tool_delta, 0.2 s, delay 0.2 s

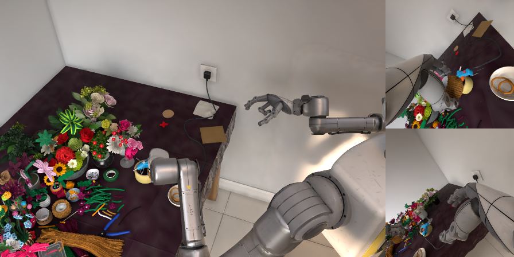R 244 919 994, -85 37 -37, -42 -4 91, 77, tips 11 4 134, 26 98 136, 7 98 135, -11 43 71. L -129 1003 781, -33 93 16, -4 16 -99, 53, tips 13 -16 134, 26 -85 135, 7 -86 135, -12 -47 60. Camera 1176, 0 71 71, 100 0 0

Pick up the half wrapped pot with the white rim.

R500500500500500500501t500500500i500500500m500500500r500500500 L579440465510506529485t501485498i499508499m500508498r500500500
